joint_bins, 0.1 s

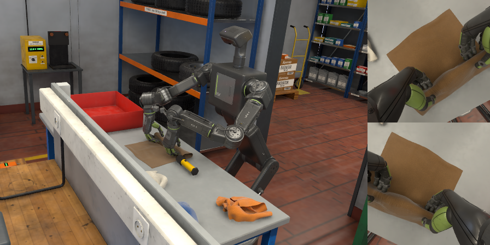R joints 56 22 -54 85 65 -104 56, 448 -75 888, -68 17 -71, 73 0 -69, 22, tips 15 29 124, 21 64 125, 4 67 125, -12 71 122, -28 63 110. L joints 56 24 -56 89 68 -103 60, 431 73 890, -68 -17 -71, -72 0 69, 22, tips 15 -30 124, 21 -65 125, 4 -67 125, -12 -71 121, -27 -64 110. Torso joints 431. Base. Camera 1341 1493 1670, -52 -78 -36, -85 53 8

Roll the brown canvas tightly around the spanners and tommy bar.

134 126 122 116 137 128 125 54 128 128 128 128 128 128 128 128 128 128 128 128 128 127 128 133 127 122 118 137 129 126 57 128 128 128 128 128 128 128 128 128 128 128 128 128 128 128 128 128 128 128
